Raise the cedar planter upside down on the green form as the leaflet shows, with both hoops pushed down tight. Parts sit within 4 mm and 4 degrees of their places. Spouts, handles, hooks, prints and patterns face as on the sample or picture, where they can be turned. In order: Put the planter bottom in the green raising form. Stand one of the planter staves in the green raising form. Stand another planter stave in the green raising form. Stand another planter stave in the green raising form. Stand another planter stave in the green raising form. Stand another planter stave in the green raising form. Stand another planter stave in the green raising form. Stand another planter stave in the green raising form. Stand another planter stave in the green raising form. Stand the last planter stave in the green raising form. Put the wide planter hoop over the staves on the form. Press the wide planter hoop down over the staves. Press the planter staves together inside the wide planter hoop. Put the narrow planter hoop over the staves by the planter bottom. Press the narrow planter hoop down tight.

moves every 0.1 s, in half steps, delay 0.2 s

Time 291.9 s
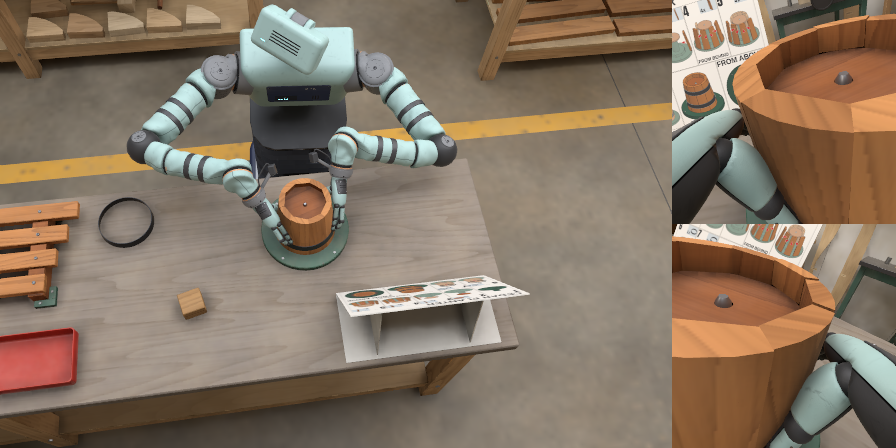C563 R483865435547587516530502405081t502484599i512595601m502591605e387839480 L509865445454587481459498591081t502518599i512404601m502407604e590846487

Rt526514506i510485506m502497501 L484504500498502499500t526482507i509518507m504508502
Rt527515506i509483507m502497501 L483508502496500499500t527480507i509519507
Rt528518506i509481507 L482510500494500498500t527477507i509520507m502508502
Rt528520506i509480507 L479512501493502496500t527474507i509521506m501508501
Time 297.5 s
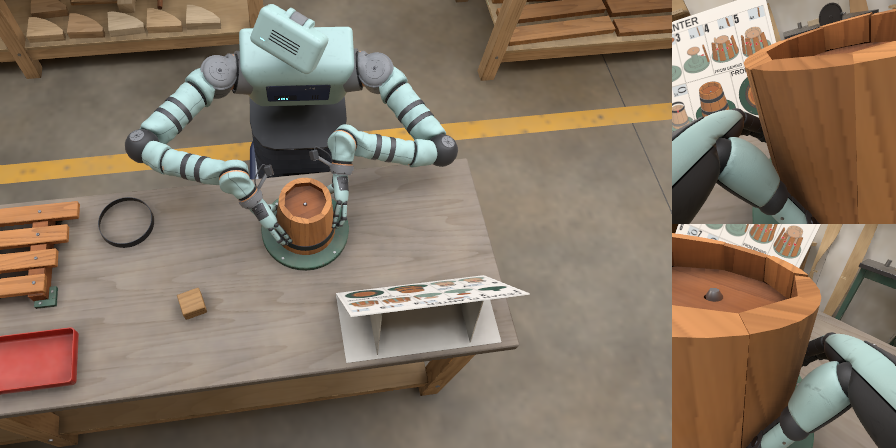C563 R481865435547587516531501405081t512484601i518592603m504589605e386839480 L511867446458585469457511589081t512520599i518410604m504411605e591849488

R490500502 L511504509503500500500
R480498499 L522502511498502499500i501532504
R479498503503506500500t515527503 L523502506500508500500i500527502
R480498509503514500500t510521502i500478501 L520500498503514500500t505481502i500517501
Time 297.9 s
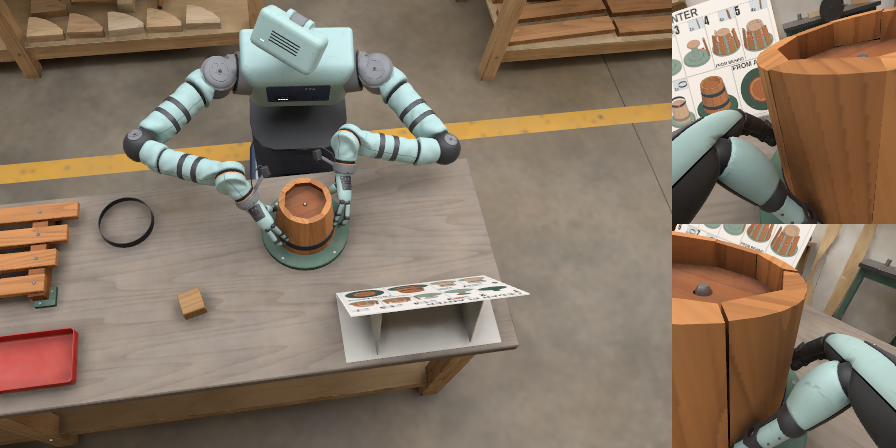C563 R477865434547587516531501405078t523493604i519578607m504589605e383839482 L514866448457586473457507590074t512503605i520423608m504411605e595847491

R471496510500520500500t504514501i500489500 L526498493509522502500t504489501i500508500
R457492509500524500500t501507500i501500500 L538492492510526503500t502497500i501498500
R441484503502518501500t495497500i499522499 L557480500507520504500t499514499i499483499e544500554
R434478495t488483499i499527497 L569472507504512501500t497522497i498477497
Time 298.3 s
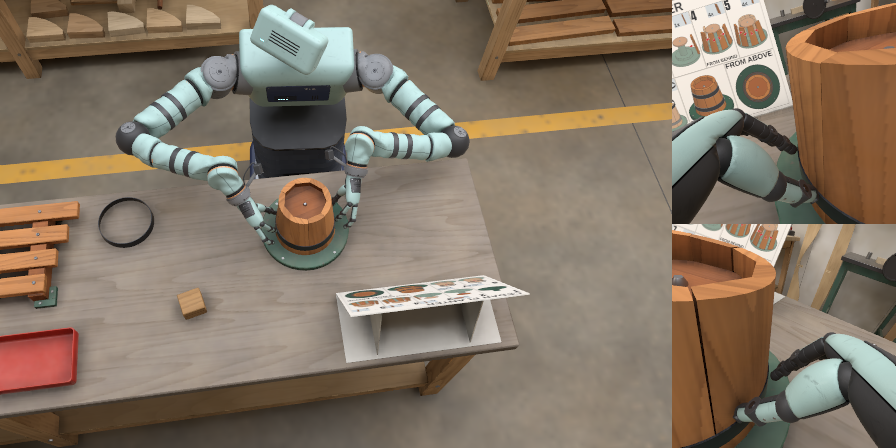C563 R470864435549586510518501402052t529510606i520560608m504589605e377836488 L520866446452587485471500596050t516486607i520437609m504411605e603848499

R444478493500502500500t486481498i498522496 L561474511503506500500t497520496i498480496
R459484493t489485497 L545482511t498512497
R480494496 L523490506500500500500t499506498
R494498501
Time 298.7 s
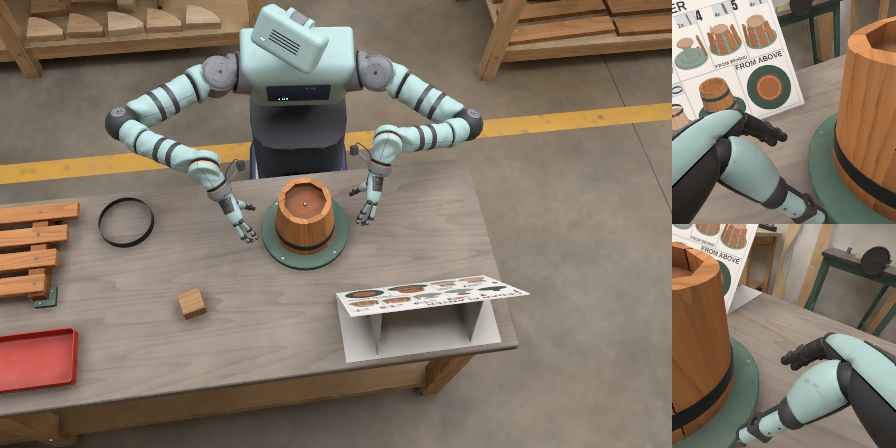C563 R458860434550586508514502401081t516493604i518587605m504589605e371833495 L533861448451587490476498597081t513508604i518413605m504411605e612844510

L502498501
Ri500501500
hold
hold
hold
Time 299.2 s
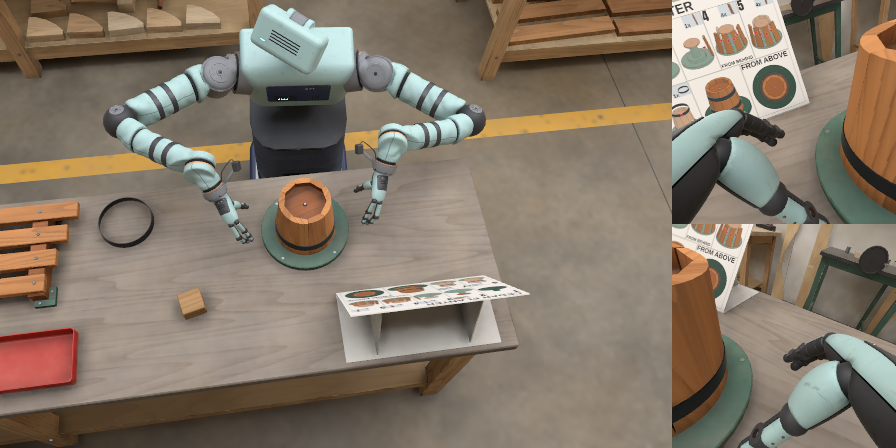C563 R457860434549586509514502401081t513489603i518588605m504589605e371832496 L534860448451587490476498597081t513510603i518411604m504411605e613844512

hold
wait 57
R505474504 L496474502
R510448503 L490450500
R513428506 L486430499
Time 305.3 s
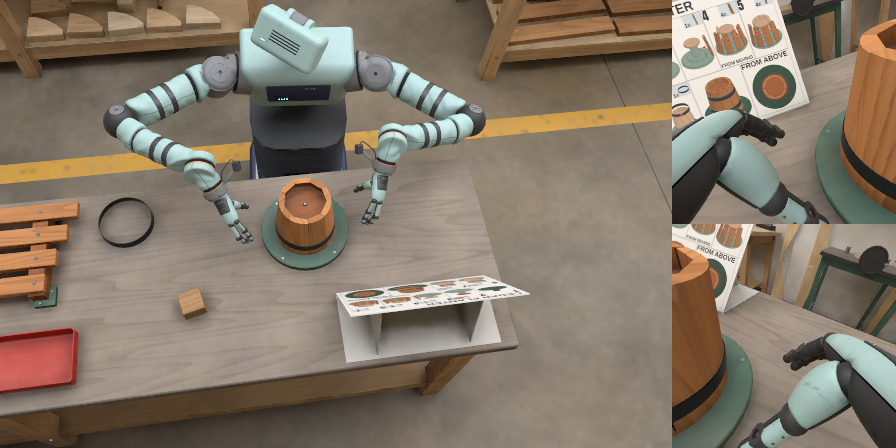C563 R457858434549586509514502401081t513489603i518588605m504589605e371832495 L534858448451587490476498597081t513510603i518411604m504411605e612842511

R516416506 L483414499
R519410505 L483408499
R518412507 L483412499
R513426506 L486426499
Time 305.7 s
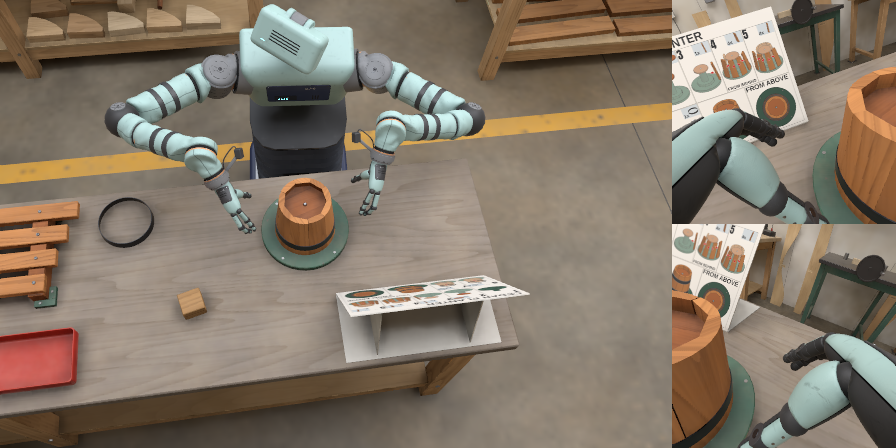C563 R461841434549587509514502401081t513489603i518588605m504589605e375825492 L530841447451587490476498597081t513510603i518411604m504411605e608833505

R509446505 L490446500
R505470504 L496472502
L497490503
hold
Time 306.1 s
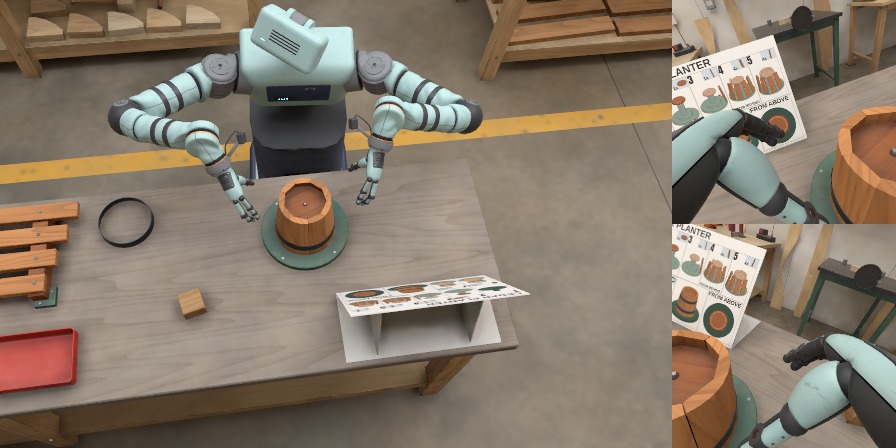C563 R463830435549587509514502401081t513489603i518588605m504589605e378820490 L528830447451587490476498597081t513510603i518411604m504411605e605826502

hold
L500496503
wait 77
B500495501
B500487501
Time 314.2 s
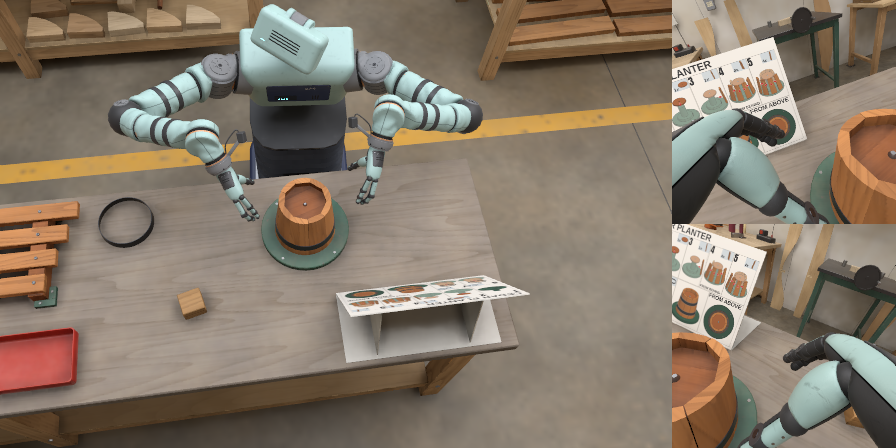C563 R463830435549587509514502401081t513489603i518588605m504589605e378820490 L528830447451587490476498597081t513510603i518411604m504411605e605826502

R496498502 B499478502
B499470503
B498462504
B498455504
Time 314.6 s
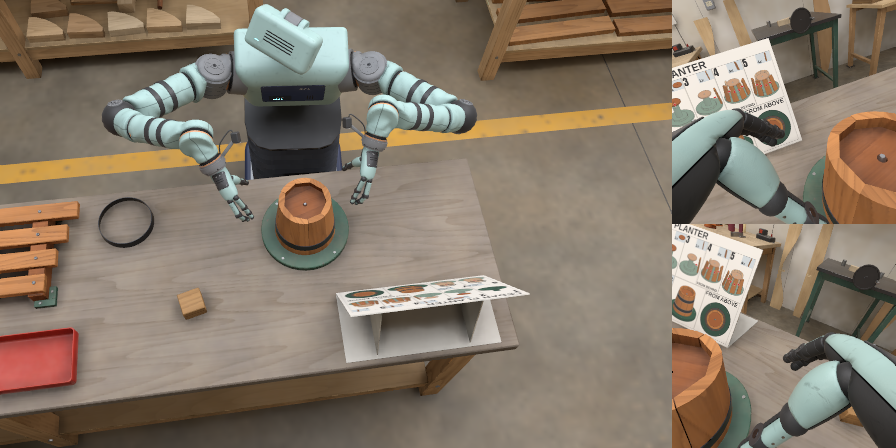C563 R456830434549587509515502401081t513489603i518588605m504589605e370820489 L520830447451586490475498597081t513510603i518411604m504411605e596826502

B498449505
B498444505
B498439506
B498435506
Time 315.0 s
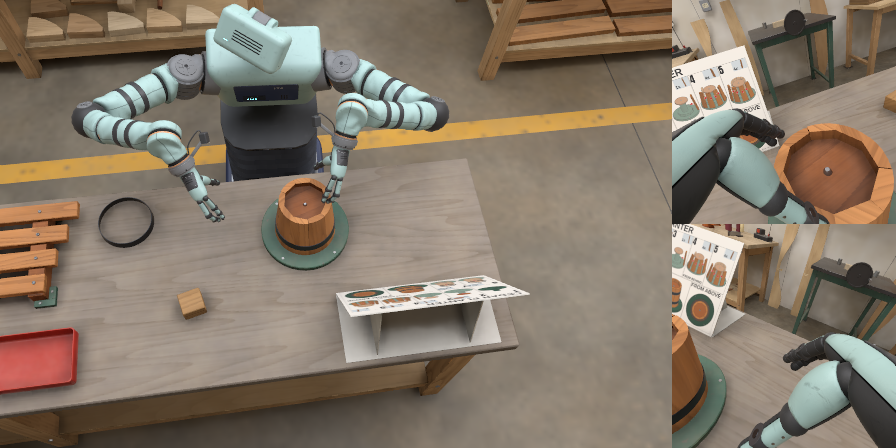C563 R435830433549587510516502401081t513489603i518588605m504589605e349820487 L500830447451586489474498597081t513510603i518411604m504411605e575826503

B498433506
B498432507
B498431507
B498432507
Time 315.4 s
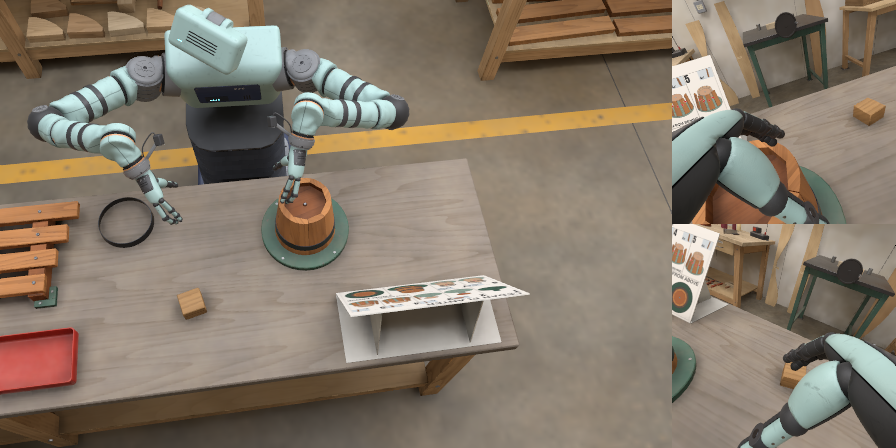C563 R408830431549587511518502402081t513489603i518588605m504589605e322820483 L473830446451587488472498596081t513510603i518411604m504411605e547826504

B498434506
B498438506
B498441506
B498446505
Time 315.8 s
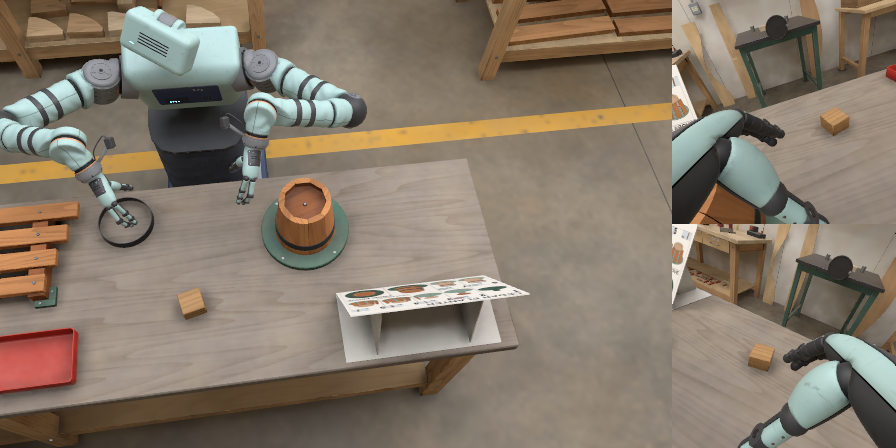C563 R382830429549586512520502402081t513489603i518588605m504589605e294820478 L446830445452587487470498595081t513510603i518411604m504411605e519826504

B498453504
B498460504
B499467503
B499474502
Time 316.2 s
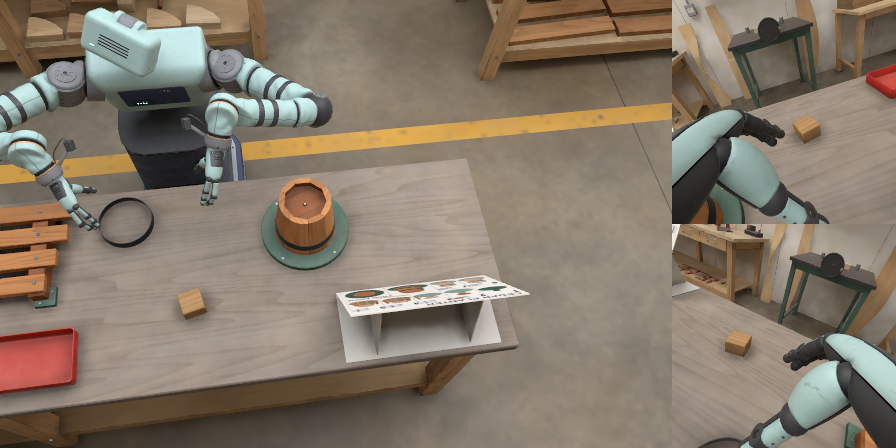C563 R362830426549586512522502402081t513489603i518588605m504589605e274820475 L426830444452587486469498595081t513510603i518411604m504411605e499826504

B499483502
B500491501
hold
hold
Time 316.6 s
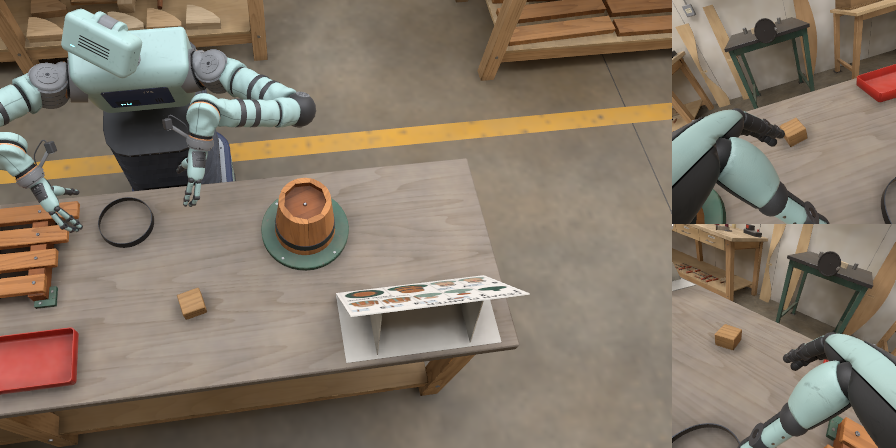C563 R354830426549586513522502403081t513489603i518588605m504589605e267820473 L418830443452587486468498595081t513510603i518411604m504411605e491826504

hold
hold
hold
hold
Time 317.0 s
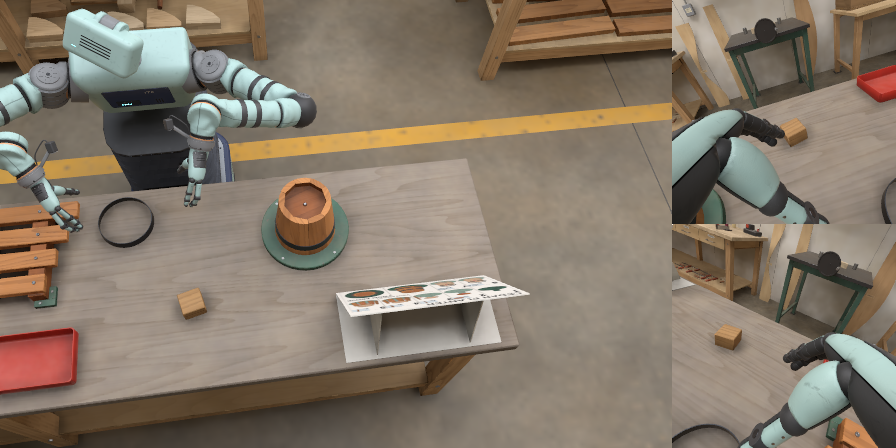C563 R355830425548587513522502403081t513489603i518588605m504589605e266820474 L419830443452587486468498595081t513510603i518411604m504411605e491826504

hold
hold
hold
hold
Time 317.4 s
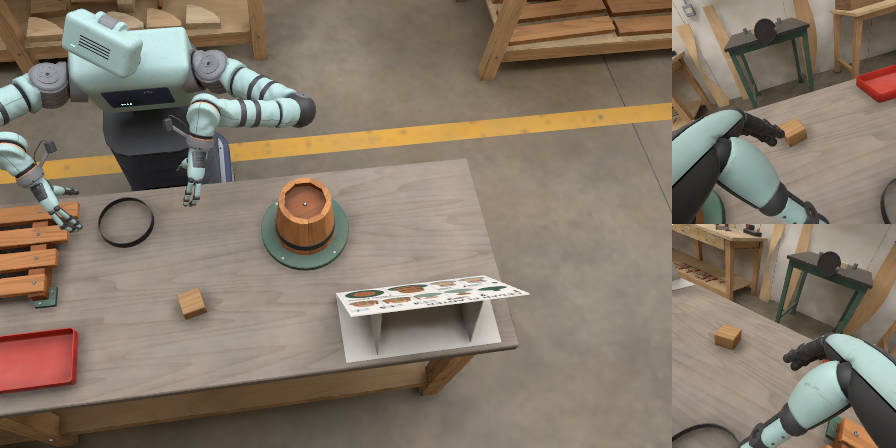C563 R355830425549587513522502403081t513489603i518588605m504589605e266820473 L419830443452587486468498595081t513510603i518411604m504411605e491826504

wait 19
R493516515499500504500 L476516507501500496500
R486540527498502509500 L451536512502502491500
R481558533495502512500 L433550515502502488500
R480570538496502515500 L425564516503502487500
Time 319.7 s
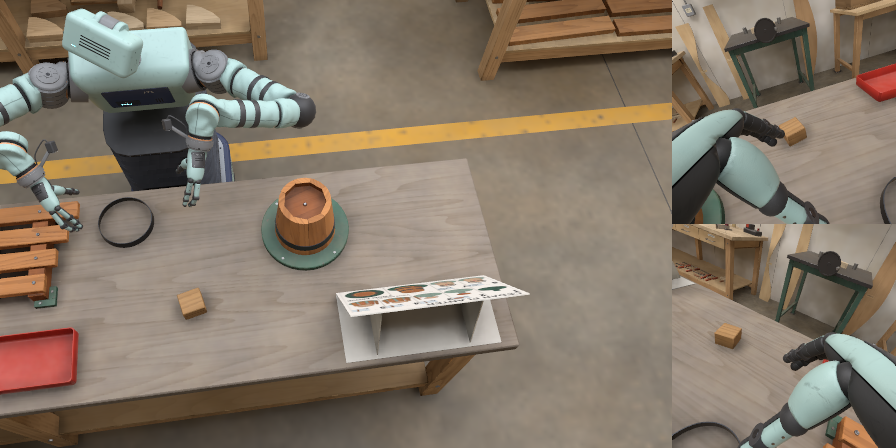C563 R354833427546588512522502402081t513489603i518588605m504589605e264821475 L416833444454588487468498595081t513510603i518411604m504410605e488826501

R480580538496502515500 L428574516504502485500
R482582534497502513500 L433578515503502487500
R487582528498502512500 L439582515503502490500e451536449
R489580522498500509500 L449584512503502490500e453546456
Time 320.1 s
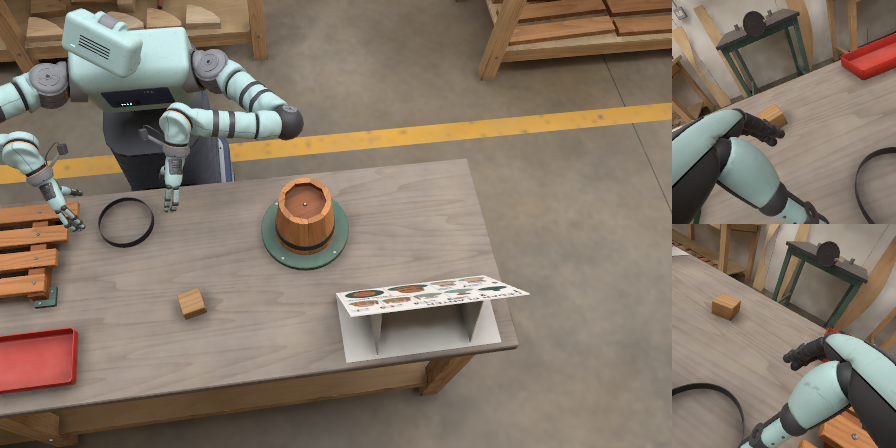C563 R350850435538592508520501402081t513489603i518588605m504589605e259824480 L400848447463592489470499595081t513510603i518411604m504410605e478828489

R493568518499500507500 L464574509502502491500
R497548513498500506500 L477556509
R499524507 L489532507
L497506503500500500500
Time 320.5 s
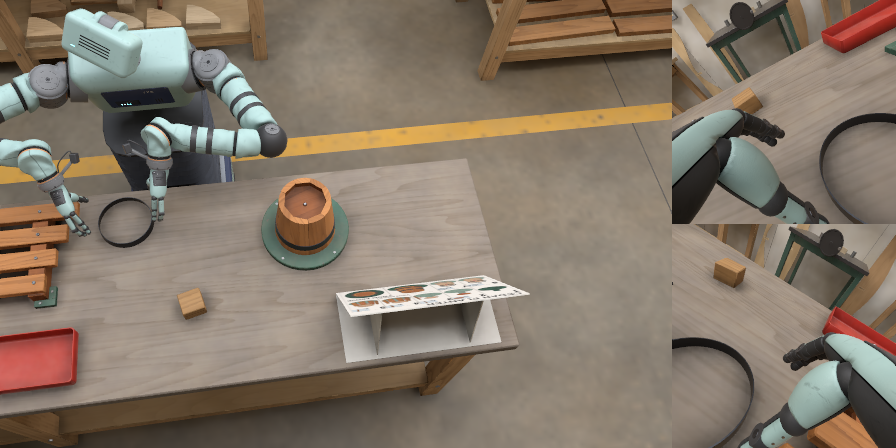C563 R347867439532595507519501402081t513489603i518588605m504589605e257829481 L390866449470595491471500596081t513510603i518411604m504410605e470836482

hold
hold
L502498501
hold
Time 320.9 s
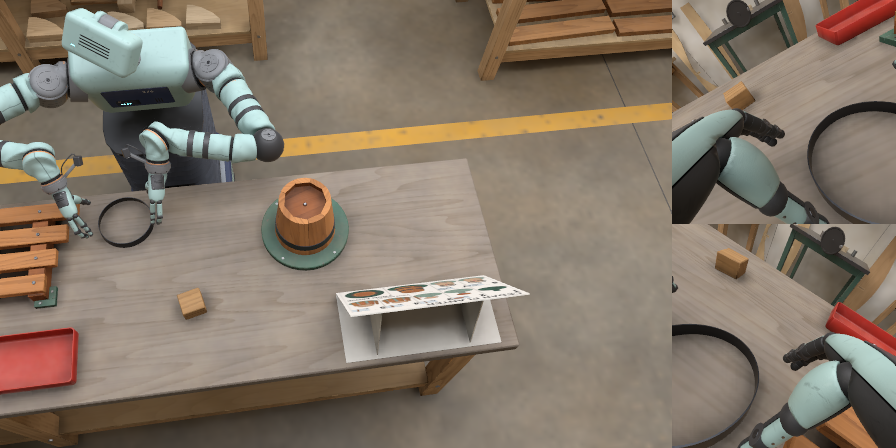C563 R347869439531595506519500402081t513489603i518588605m504589605e257830481 L389869450470595491471499596081t513510603i518411604m504410605e469837482

hold
R502496501
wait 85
R505514504502502501500 L499514502
R509532505 L496532502
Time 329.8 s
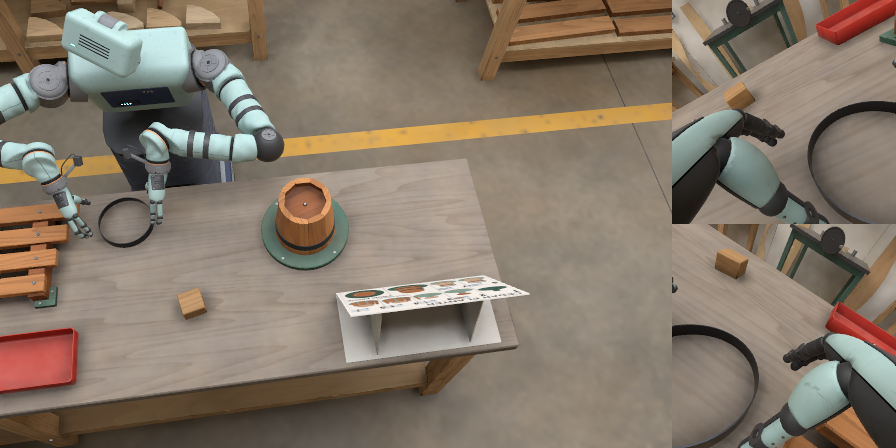C563 R347869439531595506519500402081t513489603i518588605m504589605e257830480 L389869449470595491471499596081t513510603i518411604m504410605e469837482

R513538503 L493538499
R513538503 L491538498
R511536506 L492534501
R511528506 L492526501
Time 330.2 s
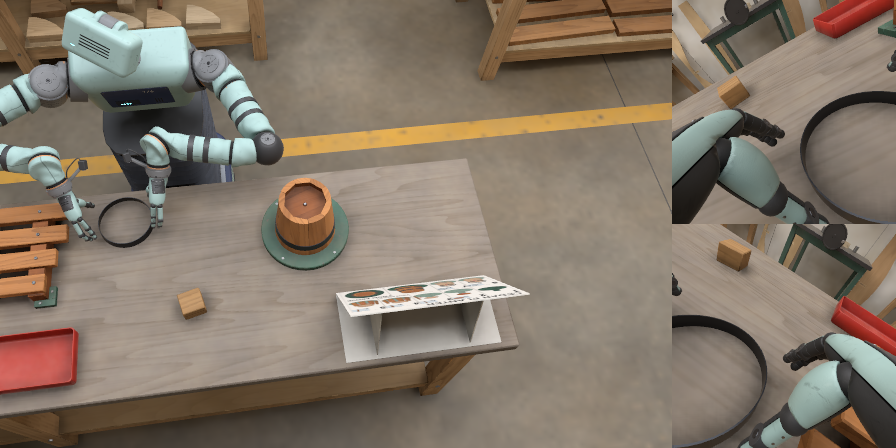C563 R349876439530595507519501402081t513489603i518588605m504589605e259834478 L388876449470595492471499596081t513510603i518411604m504410605e468843481

R513514506 L488512498
R516502506 L486502499
R516496506 L486498499
R515492507 L486492499
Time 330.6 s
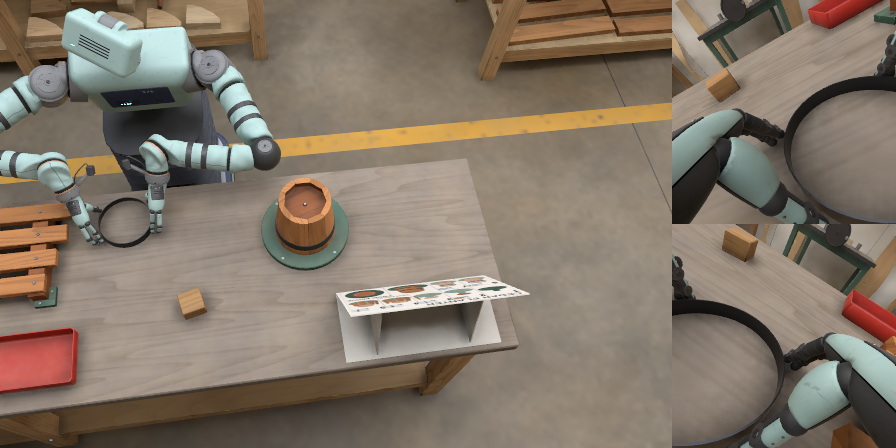C563 R352882440531595507519501402081t513489603i518588605m504589605e261838475 L385882448470595492471499596081t513510603i518411604m504410605e466846480

R511470506 L490472500
R507446504 L496446502t504498501
R513432503500500497500t504502501 L507430504500502503500t506497502
R525426505502500494500t505502501i503499501 L519426502499502504500t507496502
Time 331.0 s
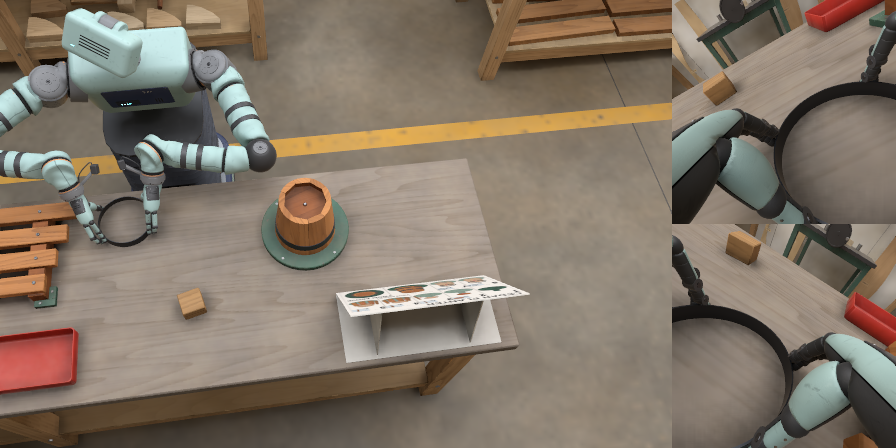C563 R354878440530595507518501402081t510488602i515590604m504589605e262835474 L384878448470595492471499596081t508513602i516409603m504411605e464842479

R546424504502502494500i504499501 L541426500498502506500t507496502i503503501e542478524
R566426502501502493500t506503502 L561424498498504509500t508495502
R578428502502502491500t507503502 L574428498498504509500t508495502i504504502
R580428504502504491500t507504502i504497502 L577428498498504509500t508495502
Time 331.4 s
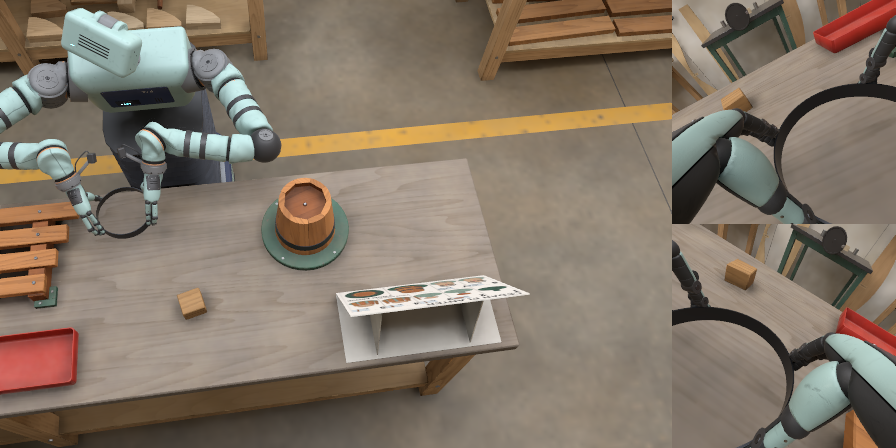C563 R360863440534594507517502401081t510488602i516591603m504589605e269829469 L390863447467594491472499596081t510512602i516409603m504411605e473835485

R580430504500504490500t508504502 L577430498498504509500t509495502i504505502
R580430504500504490500i504496502 L577432498498504509500i503506502
R583434503500504490500t508505502 L578436497498504509500t509495502i503507503
R587438504500504490500t509505502i504495502 L581438496498506509500e540502556
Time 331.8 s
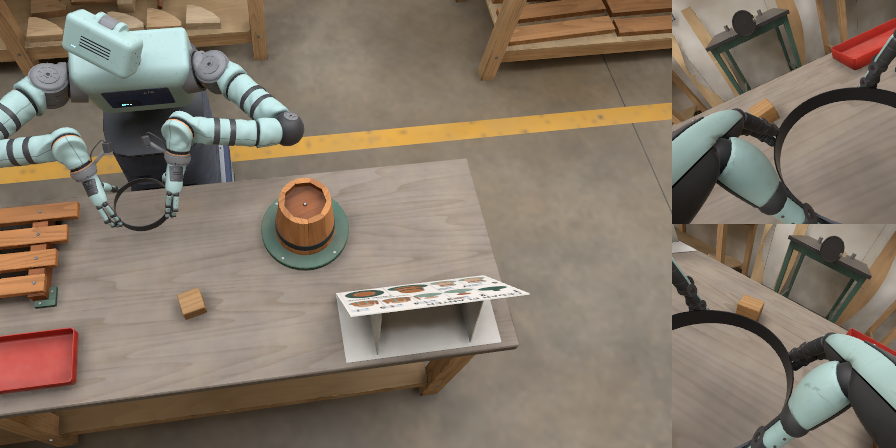C563 R377848439540591507514502401081t510488602i517591603m504589605e285821462 L407848446460591491475499597081t511512603i517408603m504411605e487831498

R589444506500504490500i504495502 L583444496498506509500t509494502i503508503
R591450505500506490500t509506502i504494502 L585450495500506510500
R596460506500508490500 L588460494499508507500t509493502
R596470506501508493500t509507502 L586470496498508506500t510493502i503508503
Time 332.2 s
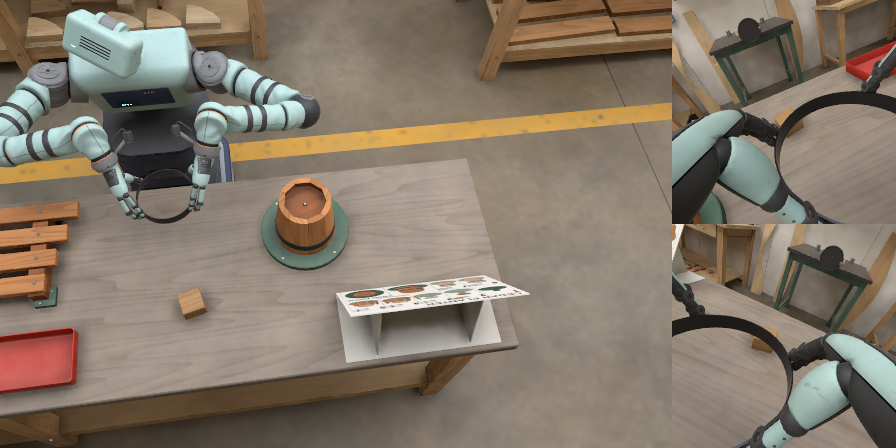C563 R395836439545589507511502401081t511488602i518591604m504589605e303814458 L426836444454589492479498598081t512512603i517409603m504411605e496831512

R583482506499508494500t509508503 L575482497499508504500t510492502
R567492506498506496500t510508503i503493503 L557492497i504509503
R537496505 L525496498500504500500t509491502
Rt510509503
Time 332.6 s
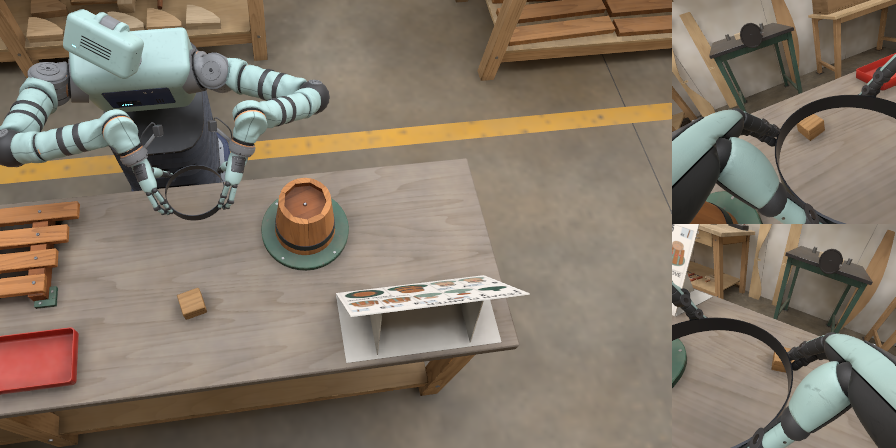C563 R414831439549587505505503400081t511487602i518591604m504589605e320810459 L445831442450587494485498599081t512512602i517409604m504410605e500831521

Rt510509503i503493503 Lt510490502i503510503
Rt510510503 L489496504t510490502
Lt510490502i503511503
Rt510510503i503491503 Li503513504
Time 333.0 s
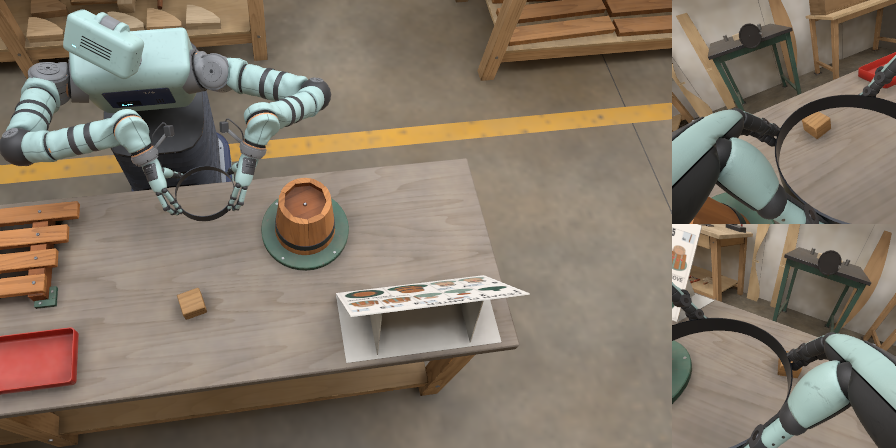C563 R416831439549587504504502400081t512488603i518591604m504589605e321810459 L448831442451587495486498599081t512511603i518408603m504411605e500831522

Lt510493501
R503498505 Lt510495501i503514504
Rt511509503i503489504 Lt510496500i502515504
Lt510498500i502516505
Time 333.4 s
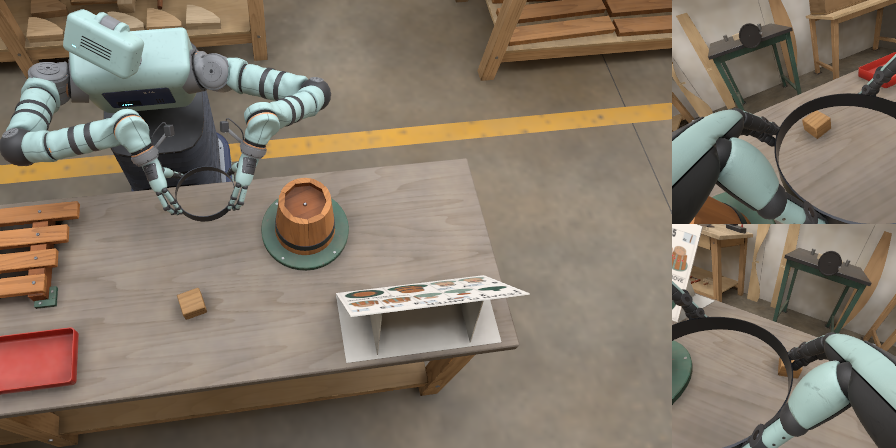C563 R417831439549587504504502400081t512489603i518592603m504589605e321810459 L448831442451587495486498599081t512509603i518407603m504410605e500831522

Rt511510503i503489504 Lt510497500i502516505
Lt511496500i502516504
Rt511512503i503490503 Li502516504
Lt511495501
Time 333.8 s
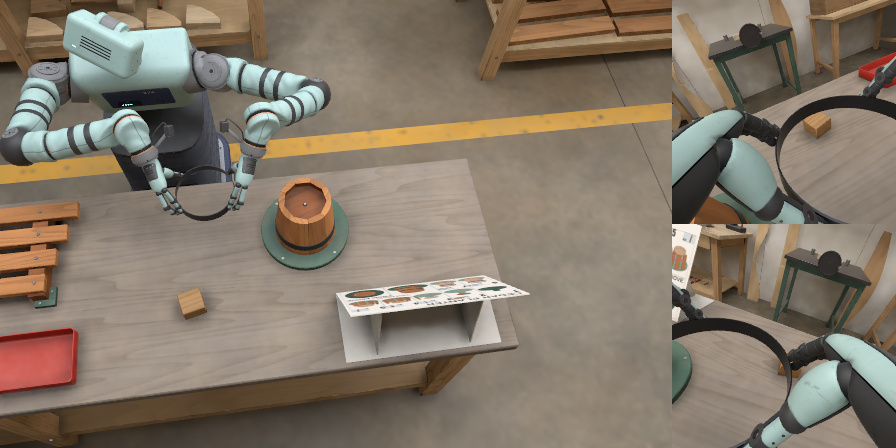C563 R417831439549587504504502400081t512487602i518589604m504589605e321810459 L448831442451587494486499599081t513512602i518410604m504410605e500831522

Rt511513504 Lt508494501
Rt511514504 Lt505493502
Rt511515504 Lt506492502
Lt502492502
Rt511516504 Lt504492502i503513503
